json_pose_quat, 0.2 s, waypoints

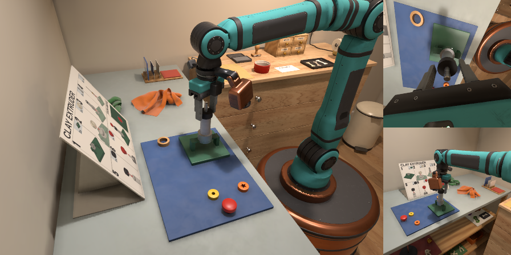R 640 4 165, 0 0 -100, -89 -45 0, 56. Camera 909 615 578, -28 -77 -58, -94 34 1
{"arm": {"position": [0.640, 0.004, 0.165], "rotation": [0.000, -0.851, 0.525, 0.001], "gripper": 0.056}}

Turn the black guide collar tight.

{"arm": {"position": [0.640, 0.005, 0.165], "gripper": 0.016}}
